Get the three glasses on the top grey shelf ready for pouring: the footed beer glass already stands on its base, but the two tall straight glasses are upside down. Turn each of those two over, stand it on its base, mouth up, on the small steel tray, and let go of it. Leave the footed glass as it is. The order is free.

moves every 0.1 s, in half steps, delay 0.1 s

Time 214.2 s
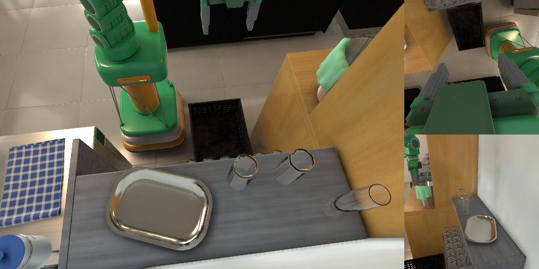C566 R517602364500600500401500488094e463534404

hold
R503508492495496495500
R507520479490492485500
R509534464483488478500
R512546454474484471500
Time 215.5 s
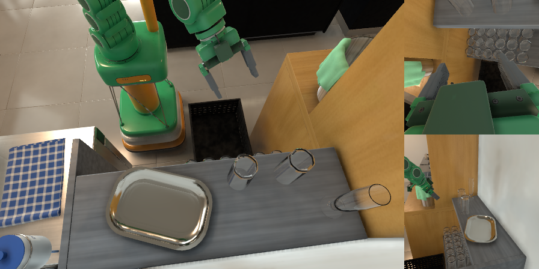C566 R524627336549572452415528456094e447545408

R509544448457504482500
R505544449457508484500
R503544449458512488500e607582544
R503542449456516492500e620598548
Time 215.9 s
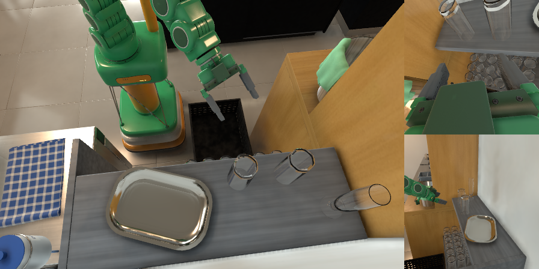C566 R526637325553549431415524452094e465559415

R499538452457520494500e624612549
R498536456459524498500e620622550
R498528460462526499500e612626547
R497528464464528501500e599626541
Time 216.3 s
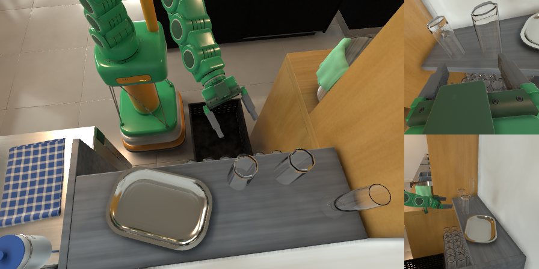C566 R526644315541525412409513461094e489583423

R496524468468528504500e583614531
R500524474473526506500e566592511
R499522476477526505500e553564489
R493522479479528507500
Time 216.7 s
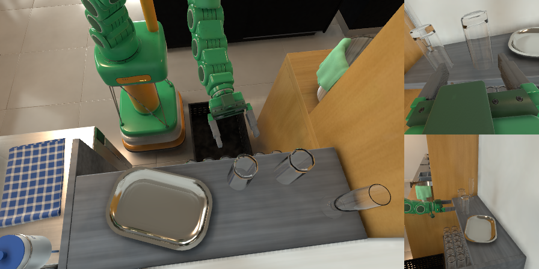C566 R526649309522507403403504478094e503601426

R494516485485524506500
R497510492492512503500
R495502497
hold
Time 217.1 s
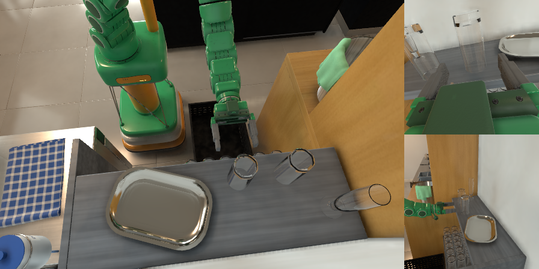C566 R525651307512500401401500488094e508605422

hold
R501504478
R504508455
R505510435
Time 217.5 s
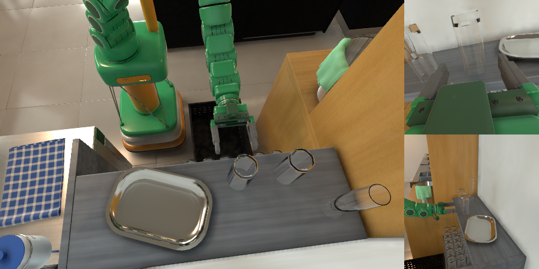C566 R525652302511500401401500489094e508605417

R506512424
R508510426
R505506437500498500494
R505500449
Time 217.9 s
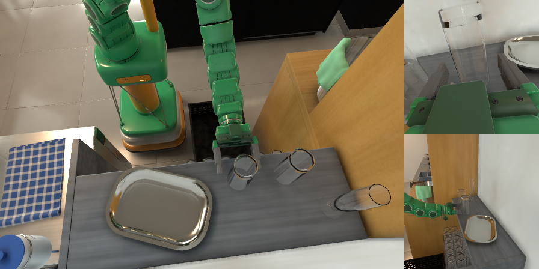C566 R527655287511500401401500489093e507607401

R506498459500498498494
R503500475500498500494
hold
hold
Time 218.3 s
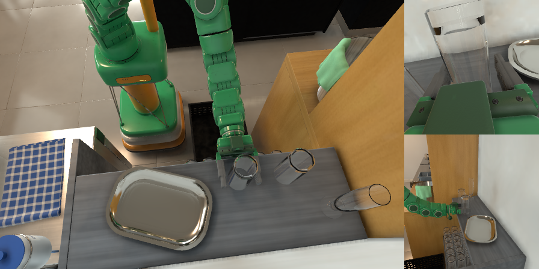C566 R527655281512500401401500488082e507608395

R500500500500500498494
hold
R500498500500500500494
hold
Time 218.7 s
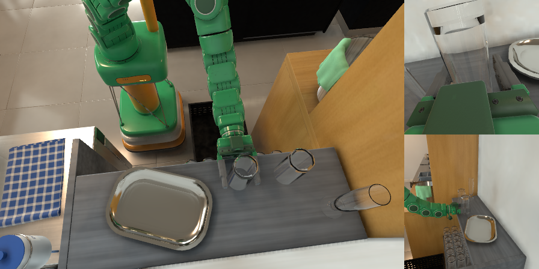C566 R527655281512500401401500488070e507608395

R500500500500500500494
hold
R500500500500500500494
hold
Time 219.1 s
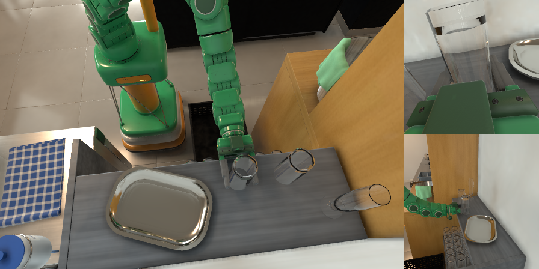C566 R528655281512500401401500488063e507608395

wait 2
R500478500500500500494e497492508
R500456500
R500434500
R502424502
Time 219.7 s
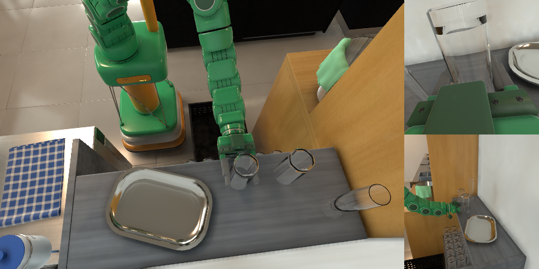C566 R527649281512500401401500488063e505602397

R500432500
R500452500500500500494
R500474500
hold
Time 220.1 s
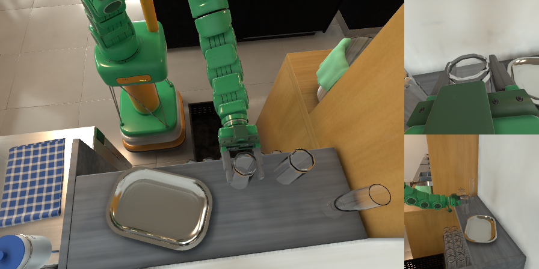C566 R528637281512500401401500488064e502595399

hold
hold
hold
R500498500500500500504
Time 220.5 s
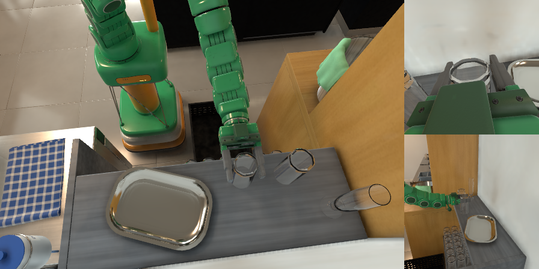C566 R528636281512500401401500488062e502595399

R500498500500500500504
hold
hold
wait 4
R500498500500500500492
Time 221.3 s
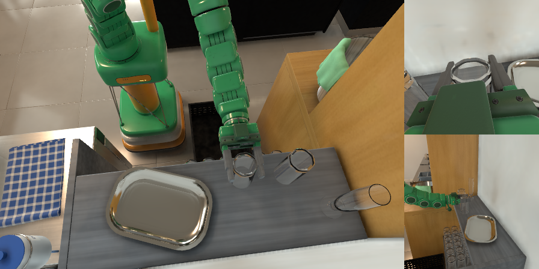C566 R528636281512500401401500488061e502595399

R500500500500500500529
hold
hold
hold
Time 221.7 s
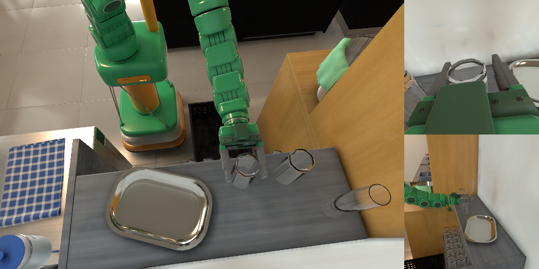C566 R528636281512500401401500488088e502595399

R500502502
R505516503
R507530505
R506540503
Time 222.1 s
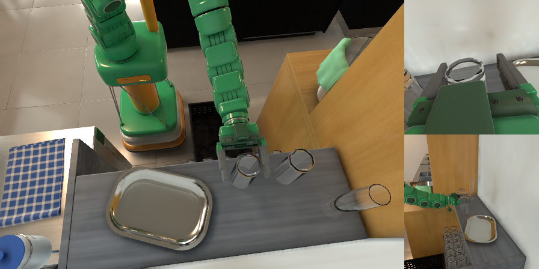C566 R528638282512500401401500488090e503597399

R505546503500500500496
R503550504
R502552502500500500497
R500544500
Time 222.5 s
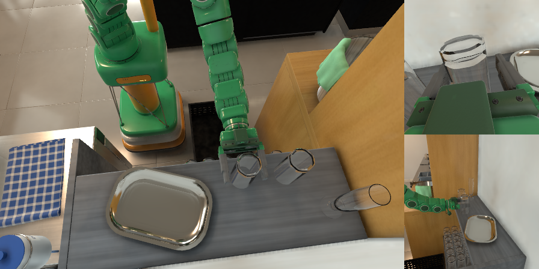C566 R529648282512500401401500488084e506604397

R500534500
R500520500
hold
hold
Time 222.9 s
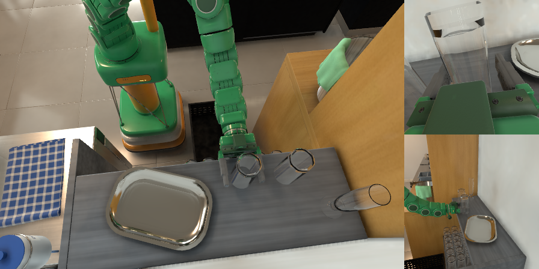C566 R529655282512500401401500488084e507608396

R500498500500500500492
hold
R500500500500500500492
hold
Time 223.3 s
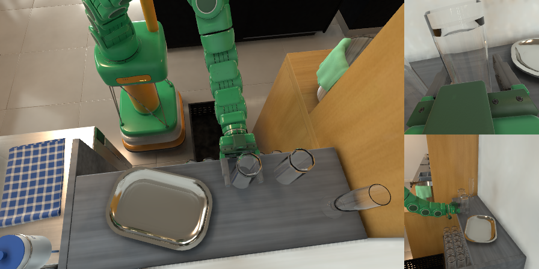C566 R529654282512500401401500488070e507607396

R498500500500500500492
hold
R500500500500500500492
hold
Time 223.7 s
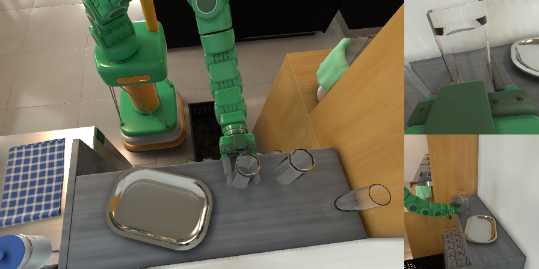C566 R529655282512500401401500488062e507607396

hold
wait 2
R500478500
R500456500e490474514
R500434500
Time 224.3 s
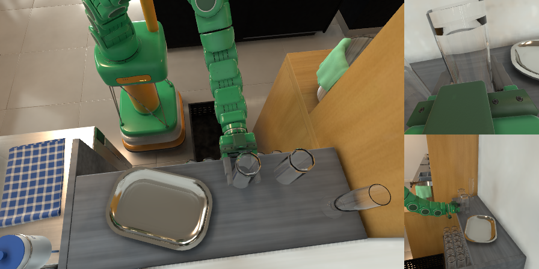C566 R529650282512500401401500488062e506605397

R500424500
R500430500
R500450500
R500472500
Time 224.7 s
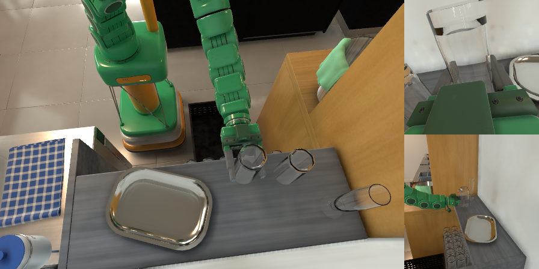C566 R529637282512501401401500488062e503595399

hold
hold
hold
R488496498497500519500
R473496494495500537500
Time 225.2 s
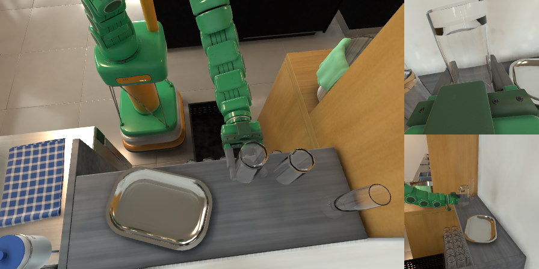C566 R529636282512500401401499488062e502595400

R458496490494500557500
R445496485492500572500
R437496485491500582500e483516508
R435496483490502588500e483524510
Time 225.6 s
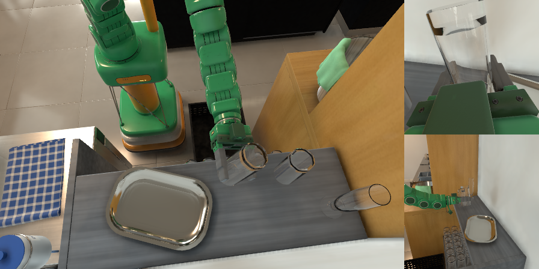C566 R519635280512500401412453489062e498597401

R435494481490502588500e479510497
R435494483492500588500e477500491
R433492483490500588500e474494487
R435492483490500586500e475492481
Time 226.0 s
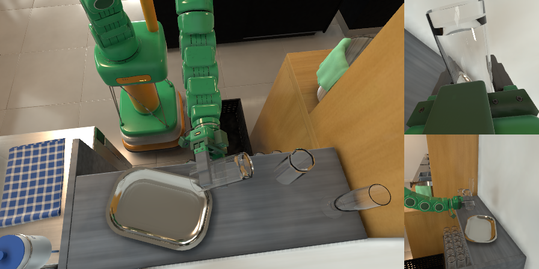C566 R505634276512501401461408495062e494598400

R433494483490502586500e475492479
R435494483490502588500e475494479
R437496483490500588500e475500481
R435496483490500586500e475506481
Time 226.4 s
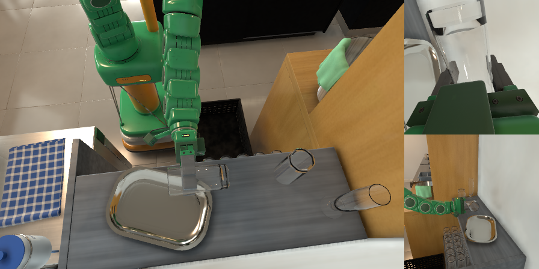C566 R491633272512500401527404503062e488597395

R433494485490500586500e473500478
R433494483490500588500e473498478
R435494483490500588500e470498474
R435496483490500586500e472504474
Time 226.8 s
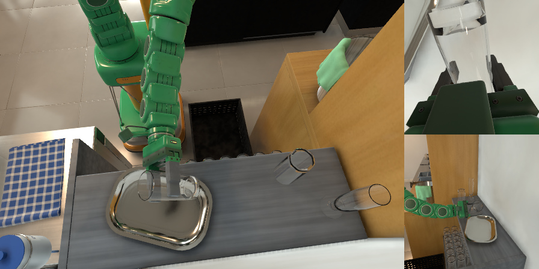C566 R477632268511501401581441509062e482597391

R435506483491500578500e472508470
R437514485491500566500e471506466
R450520489494500545500e478512471
R464520491497500525500
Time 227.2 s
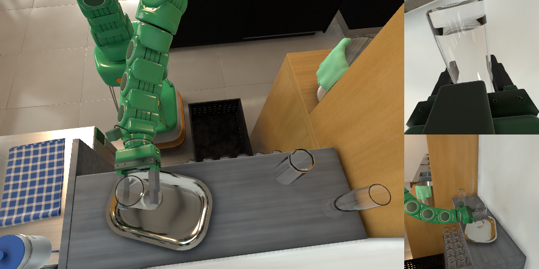C566 R463634265511500401599492511062e476598384

R483514494499500510500
R494504499
R498500500500500500500
R500498500
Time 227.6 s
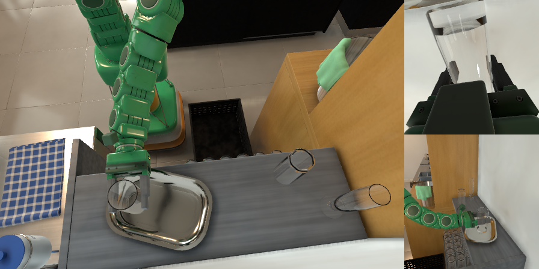C566 R460637264512500401599500512062e476601383

R500500500
R500510500
R500522500
R500526500
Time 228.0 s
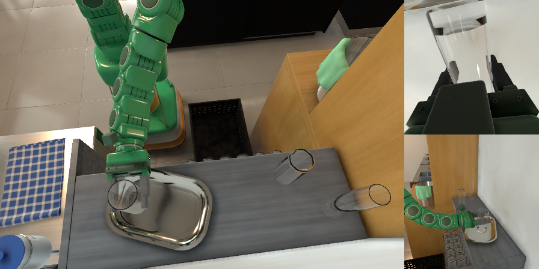C566 R460638264512500401599500512062e476603382

R500524500
R502516500
R502510500
R502506500
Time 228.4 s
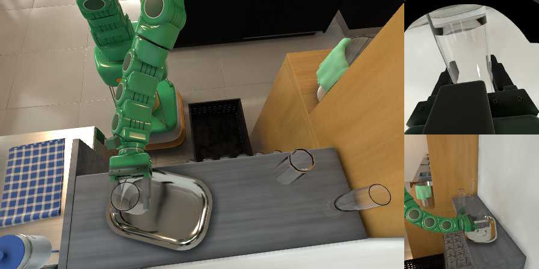C566 R460643264512500401599500512062e477606381

R500506500
hold
hold
R500506500500500500521
hold
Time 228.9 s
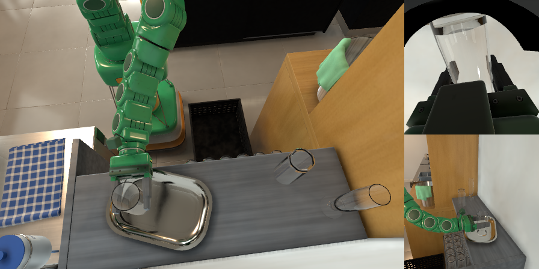C566 R460643264512500401599500512062e477606382

hold
hold
hold
hold
R498490516506500501500
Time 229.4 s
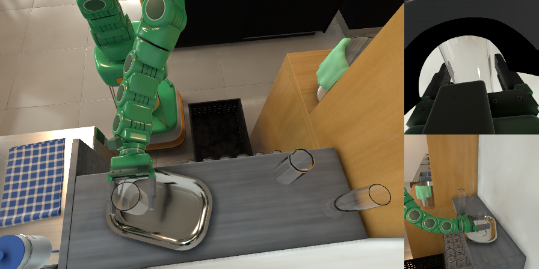C566 R460643264512500401599500512083e478606381

R497482535514500502500e489446534
R495474553523500503500e479416551
R493470566527500502500e466398563
R494464574530502500500e455384571
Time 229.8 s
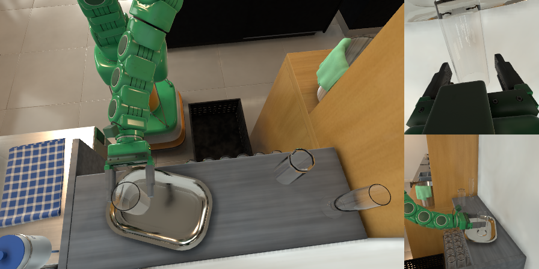C566 R459638274512514402599500512083e473591392

R499466577532502498500e445382572
R524474571527508476500e459406566
R557486563519516447500
R581504545514522427500
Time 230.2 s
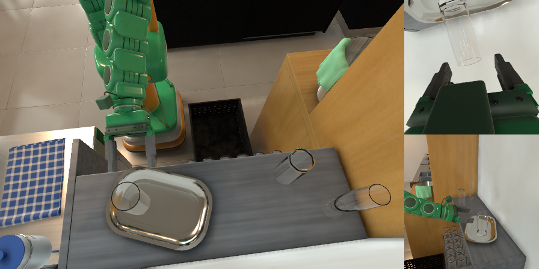C566 R464633289511529405598479505083e466572406

R591512530507524420500
R594518523503524419500e549518519
R592522523501522417500e542514508
R592520522502520415500e534506497
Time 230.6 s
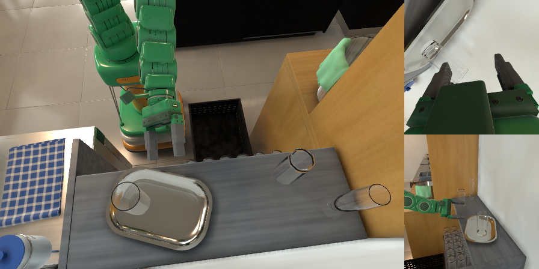C566 R484636295511525404567427489083e476575411

R592516520500520415500e524496483
R594518521501518417500e513490462
R592516522500516415500
R592514520500516413500
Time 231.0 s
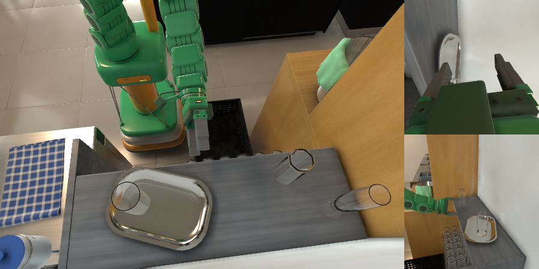C566 R504639300511519402509402482083e480574405

R592518520500514415500
R592518522498512415500
R594514521498510413500
R596516519498508413500
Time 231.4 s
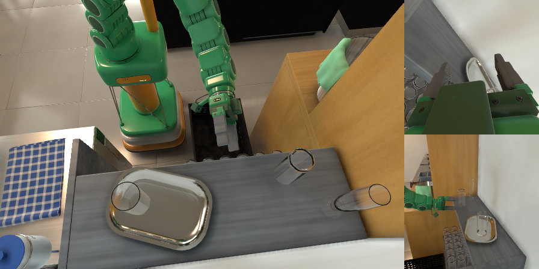C566 R524643304511512401447417484083e486579395

R594516519498506413512
R594514521498506413500
R596516519498504415500
R587514514498502428500
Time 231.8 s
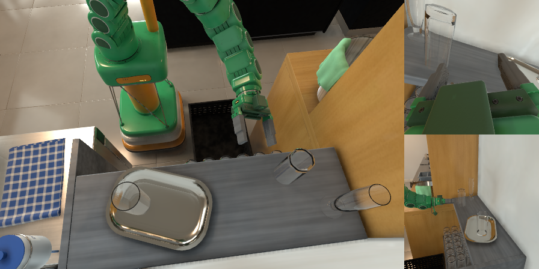C566 R544647309511506401407465488094e498590391

R578512509498500440500
R563510505496500458500
R549506501496498472500
R528502498498498486500
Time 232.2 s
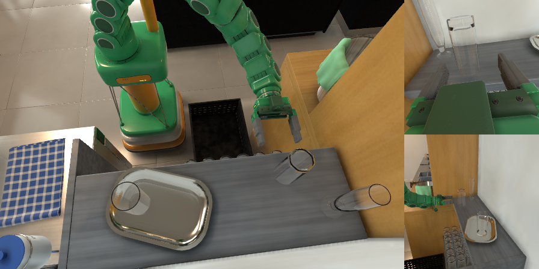C566 R558650310511501401401498489094e508599393

R510502499
R502498500498498500500
hold
hold
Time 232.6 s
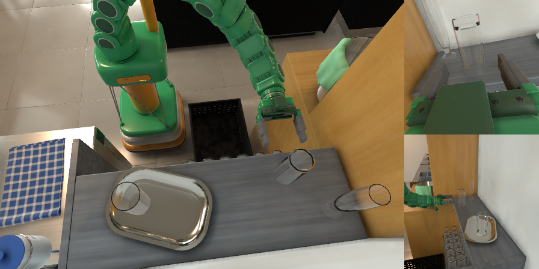C566 R559650310512500401401500488094e508600393

R502504486
R503508465
R504512443
R506512428
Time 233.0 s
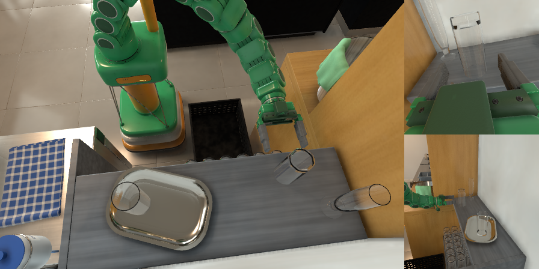C566 R560652303511500401401499489094e510603389

R508510428
R505508437500500500492
R505504449
R506500457500498500495
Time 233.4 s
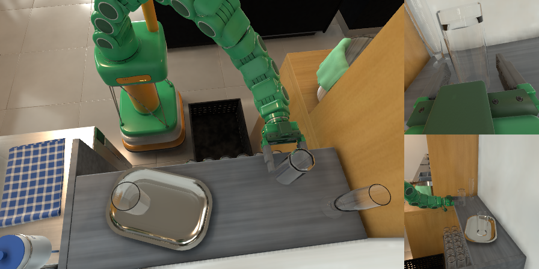C566 R561654289511500401401500489086e512608381

R504498473
R503498490
hold
R500498500500500500492
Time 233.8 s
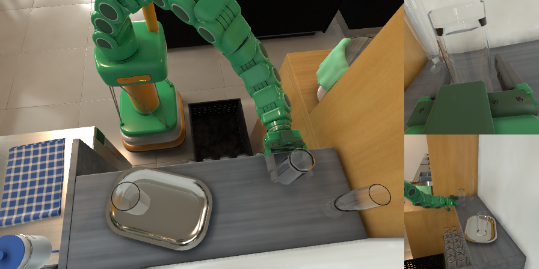C566 R562654286512500401401499488082e512608379

hold
R500500500500500500492
hold
R500498500500500500492
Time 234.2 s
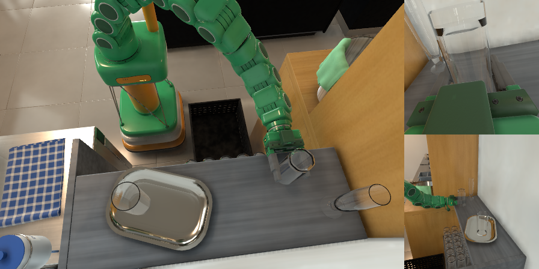C566 R562654286511500401401499489066e512608379

hold
hold
hold
R500478500500500498492
R500456500
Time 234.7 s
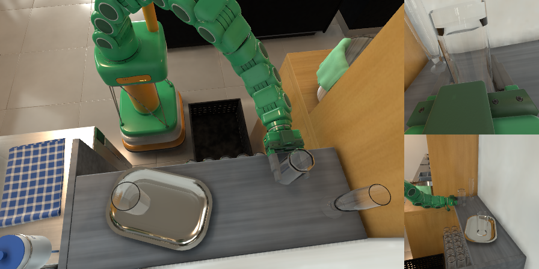C566 R562654286511500401401500489063e511607379

R500436500
R500426500
R500434500e476460503
R500452500
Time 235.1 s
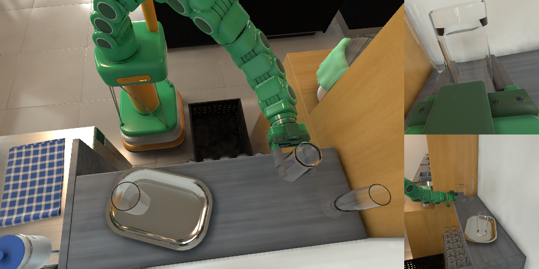C566 R562640286511500401401500489063e507598380

R500474500
hold
hold
hold
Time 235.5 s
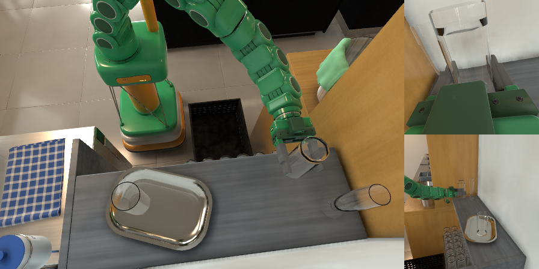C566 R562636286511500401401500489063e506597381

R487498496502500484500
R470496490503500463500
R453494484506500443500
R443494482508500428500
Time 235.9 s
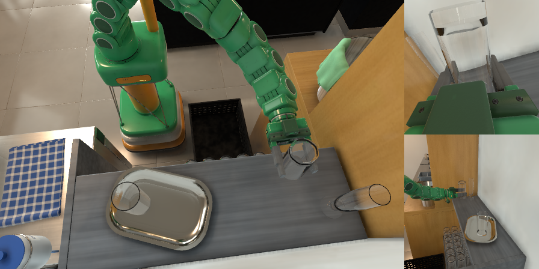C566 R556635284511500401404525489063e500596377

R434496479509500418500
R430496477510500412500
R428492476510500410500e403514455
R428494478510500410500e399524458
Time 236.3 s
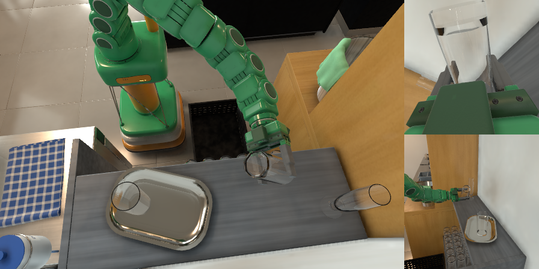C566 R541634279512500401439579493063e481596368

R430496477510500410500e410516464
R428494476510500410500e423502470
R426494474510502412500e432492473
R426496476510500412500e432490477
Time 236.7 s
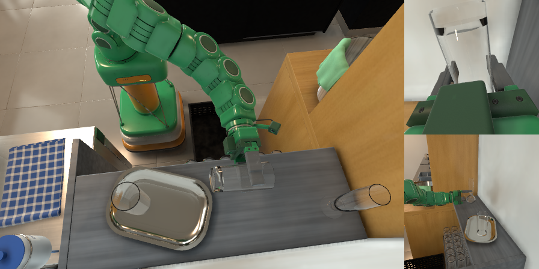C566 R526633274512500401501600500063e464598361

R426494476510500410500e428496478
R426492474510502410500e430494479
R426492476510502410500e431496483
R426494476510500410500e433494485
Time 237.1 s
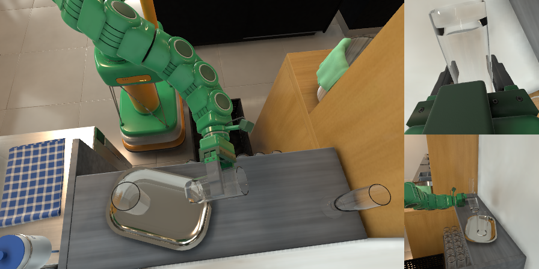C566 R511632269512500401564577507063e449597357

R426496474510500410500e436492487
R426502474510500414500e433500485
R428514478509500422500e440504486
R434522479507500434500e445512485
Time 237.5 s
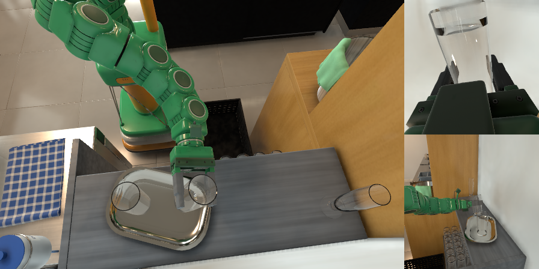C566 R495633264512500401597522512063e435597354

R449526483506500457500e462514487
R466524487503500477500e481506491
R483516494501500490500e497502494
Re502500500
